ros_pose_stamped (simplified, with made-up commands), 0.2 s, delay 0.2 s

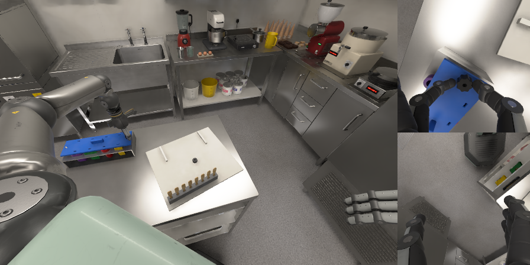R 378 -304 367, 0 0 -100, 0 100 0, 126, tips 0 -75 145, 23 74 147, 0 74 147, -23 74 147. L 474 632 108, -1 0 -100, -39 -92 1, 27, tips 0 24 144, 23 -102 130, 0 -21 146, -23 -103 129. Base. Head 25 47. Camera 126 36 752, 61 29 -74, 43 -90 0
right_pose: {position: {x: 0.3779, y: -0.3036, z: 0.3670}, orientation: {x: 0.000, y: -1.000, z: 0.000, w: 0.000}}
right_gripper: {position: 0.1261}
right_thumb: {thumb_x: 0.0000, thumb_y: -0.0753, thumb_z: 0.1451}
right_index: {index_x: 0.0230, index_y: 0.0736, index_z: 0.1467}
right_middle: {middle_x: 0.0000, middle_y: 0.0736, middle_z: 0.1467}
right_ring: {ring_x: -0.0230, ring_y: 0.0736, ring_z: 0.1467}
left_pose: {position: {x: 0.4744, y: 0.6324, z: 0.1084}, orientation: {x: 0.980, y: -0.200, z: -0.004, w: 0.002}}
left_gripper: {position: 0.0270}
left_thumb: {thumb_x: 0.0000, thumb_y: 0.0237, thumb_z: 0.1444}
left_index: {index_x: 0.0230, index_y: -0.1020, index_z: 0.1296}
left_middle: {middle_x: 0.0000, middle_y: -0.0210, middle_z: 0.1456}
left_ring: {ring_x: -0.0230, ring_y: -0.1028, ring_z: 0.1291}
base: {forward: 0.0000, left: 0.0000, turn_left: 0.000}
head: {pan: 0.443, tilt: 0.824}

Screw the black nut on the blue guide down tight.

right_pose: {position: {x: 0.3777, y: -0.3036, z: 0.3670}, orientation: {x: 0.000, y: -1.000, z: 0.000, w: 0.000}}
left_pose: {position: {x: 0.4744, y: 0.6325, z: 0.1081}, orientation: {x: 0.988, y: -0.154, z: -0.004, w: 0.001}}
left_gripper: {position: 0.0094}
left_thumb: {thumb_x: 0.0000, thumb_y: 0.0150, thumb_z: 0.1424}
left_index: {index_x: 0.0230, index_y: -0.0993, index_z: 0.1319}
left_middle: {middle_x: 0.0000, middle_y: -0.0057, middle_z: 0.1417}
left_ring: {ring_x: -0.0230, ring_y: -0.1007, ring_z: 0.1309}
head: {pan: 0.441, tilt: 0.824}
